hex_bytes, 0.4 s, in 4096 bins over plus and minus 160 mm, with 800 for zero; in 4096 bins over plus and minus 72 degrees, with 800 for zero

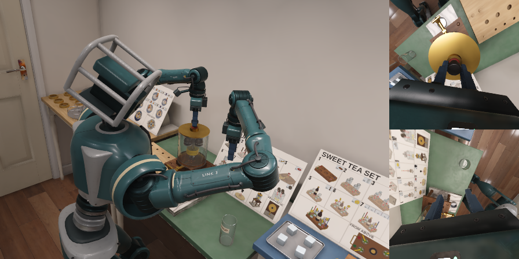R 177 538 891, 1 100 1, -28 1 -96, 52. L 41 532 1122, 1 100 0, 5 0 100, 30. Base. Camera 907, 3 45 89, 100 -7 0

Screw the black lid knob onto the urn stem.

8008008008008008008648018018077F47FA8019A9800800800
